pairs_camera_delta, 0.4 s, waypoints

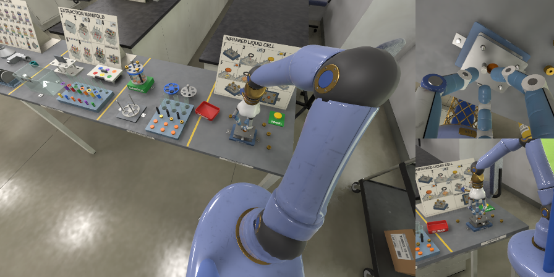R 165 -67 760, -1 54 84, 95 27 -16, 19, tips 0 -17 147, 15 9 146, -15 9 147. Base. Camera 703, 0 -53 -85

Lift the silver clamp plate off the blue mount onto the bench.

position x=+0 y=+16 z=+27 rotation rx=+0.5 ry=+0.4 rz=-0.3 grip=+1 index index_x=+0 index_y=+0 index_z=+0 middle middle_x=+0 middle_y=+0 middle_z=+0 | base forward=+0 left=+0 turn_left=+0.0
